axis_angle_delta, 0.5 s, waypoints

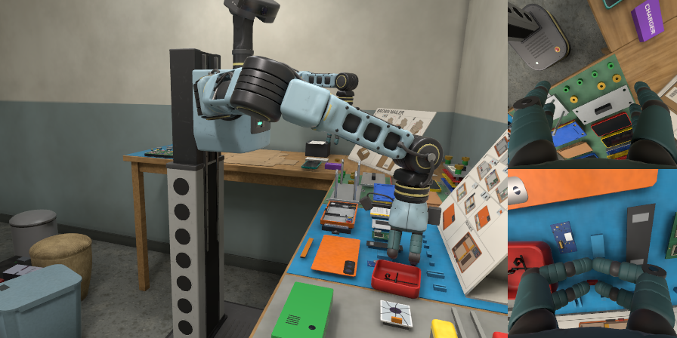R 522 -327 -1, 0 0 -100, 13 99 0, 0, tips 19 -7 108, 19 7 108, -19 11 110, -19 -11 110. L 332 369 154, 0 0 -100, 50 87 0, 112, tips 19 66 131, 19 -66 131, -19 -66 131, -19 66 131. Base. Camera 448 -1014 321, -32 92 -21, 94 33 1

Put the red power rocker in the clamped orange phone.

right position: -7.2 8.6 2.6; rotation: -0.06 -0.13 0.99 2.7; thumb: 0.0 0.1 -0.1; index: 0.0 -0.3 -0.2; middle: 0.0 -0.5 -0.4; ring: 0.0 0.6 -0.4
left position: -0.1 0.0 0.1; rotation: -0.60 -0.80 -0.04 0.1; index: 0.0 0.0 0.0; middle: 0.0 0.0 0.0; ring: 0.0 0.0 0.0
base: 0.0 0.0 0.0
